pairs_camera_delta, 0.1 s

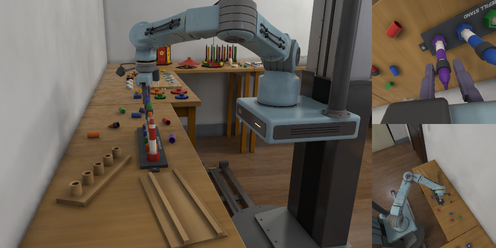R -129 -87 1069, 0 95 30, -5 30 -95, 30. Base. Camera 361, 0 -95 -30

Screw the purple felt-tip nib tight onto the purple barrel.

position x=-7 y=+1 z=-1 rotation rx=+0.1 ry=-24.5 rz=-7.8 | base forward=+0 left=+0 turn_left=+0.0
